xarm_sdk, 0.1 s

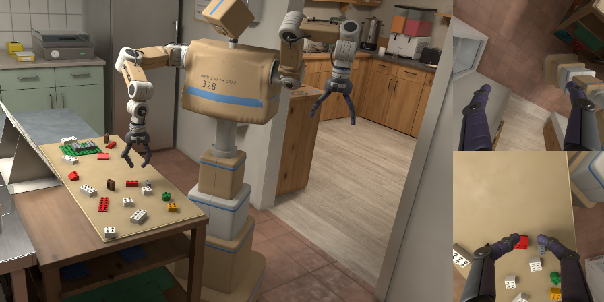R 450 -204 81, -1 0 -100, -60 80 0, 27, tips 0 -22 146, 0 22 147. L 300 501 383, 0 0 -100, 0 -100 0, 126, tips 0 75 146, 0 -74 147. Base. Camera 1815 643 831, -87 -30 -38, -36 93 9
right.set_servo_cartesian([449.9, -204.5, 81.5, 179.7, -0.5, -143.3])
right.set_gripper_position(184)
right.move_thumb(0.0, -21.9, 145.8)
right.move_index(0.0, 21.9, 146.8)
left.set_servo_cartesian([300.2, 500.9, 383.1, -180.0, 0.1, 0.0])
left.set_gripper_position(850)
left.move_thumb(0.0, 74.5, 146.0)
left.move_index(0.0, -74.1, 146.5)
base.move(0.0, 0.0, 0.0)

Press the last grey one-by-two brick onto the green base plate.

right.set_servo_cartesian([466.6, -156.2, 78.1, 180.1, -0.1, -136.3])
right.move_thumb(0.0, -22.4, 145.8)
right.move_index(0.0, 21.9, 146.9)
left.set_servo_cartesian([300.2, 501.9, 382.6, -180.0, 0.1, 0.0])
